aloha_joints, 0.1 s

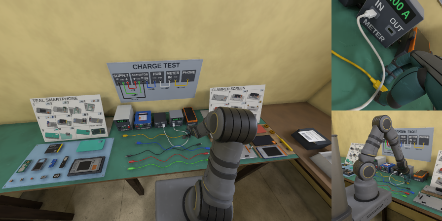R joints 17 21 4 133 -27 -11 18, 452 -57 14, 0 0 -100, 100 -5 0, 23, tips 12 22 104, 20 57 105, 5 57 105. Torso joints 513. Base. Head -6 44. Camera 21 151 689, 71 -7 -70, -10 -99 0
[0.290, 0.372, 0.067, 2.314, -0.478, -0.199, 0.311, 0.28, 0.012, 0.022, 0.104, 0.020, 0.057, 0.105, 0.005, 0.057, 0.105, 0.513, 0.000, 0.000, 0.000, -0.101, 0.769]

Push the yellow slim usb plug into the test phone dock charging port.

[0.275, 0.379, 0.055, 2.314, -0.464, -0.205, 0.302, 0.29, 0.012, 0.022, 0.104, 0.020, 0.058, 0.105, 0.005, 0.057, 0.105, 0.513, 0.000, 0.000, 0.000, -0.100, 0.769]
